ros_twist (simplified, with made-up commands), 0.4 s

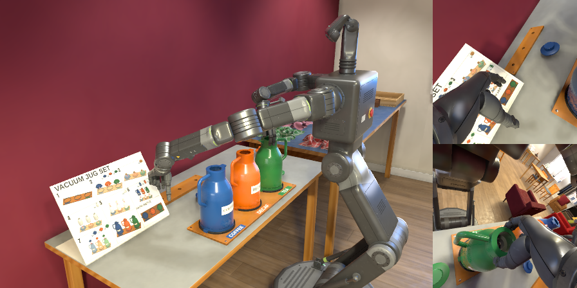R 324 18 250, 0 0 -100, -70 71 0, 68, tips 15 7 124, 24 90 126, 6 90 125, -10 40 64, -21 40 57. L 486 572 164, 0 0 -100, -86 51 0, 92, tips 15 6 125, 23 -101 125, 6 -100 125, -10 -41 66, -21 -39 59. Base. Camera -452 1506 811, 56 -76 -33, -81 -58 -2

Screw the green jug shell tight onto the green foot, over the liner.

right_twist: {linear: {x: -0.001, y: 0.000, z: -0.004}, angular: {x: -0.01, y: 0.00, z: -0.53}}
right_gripper: {position: 0.052}
right_thumb: {thumb_x: 0.001, thumb_y: 0.018, thumb_z: -0.007}
right_index: {index_x: -0.001, index_y: -0.016, index_z: -0.003}
right_middle: {middle_x: 0.000, middle_y: -0.014, middle_z: -0.005}
right_ring: {ring_x: 0.000, ring_y: 0.000, ring_z: -0.008}
right_little: {little_x: 0.002, little_y: 0.003, little_z: -0.004}
left_twist: {linear: {x: 0.000, y: 0.000, z: 0.000}, angular: {x: 0.00, y: 0.00, z: 0.00}}
left_gripper: {position: 0.092}
left_thumb: {thumb_x: 0.000, thumb_y: 0.000, thumb_z: 0.000}
left_index: {index_x: 0.000, index_y: 0.000, index_z: 0.000}
left_middle: {middle_x: 0.000, middle_y: 0.000, middle_z: 0.000}
left_ring: {ring_x: 0.000, ring_y: 0.000, ring_z: 0.000}
left_little: {little_x: 0.000, little_y: 0.000, little_z: 0.000}
cmd_vel: {linear: {x: 0.000, y: 0.000}, angular: {z: 0.000}}
